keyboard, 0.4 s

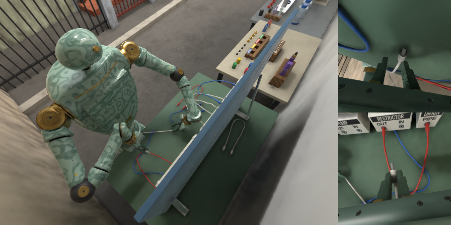R -190 890 276, 44 87 -23, -48 1 -88, 12. L -30 1034 482, -71 70 -7, 10 0 -100, 30. Base. Camera 1859, -5 86 51, 100 6 0

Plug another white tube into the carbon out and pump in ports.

R> x12 L> d2 r28 s1 i1 l6
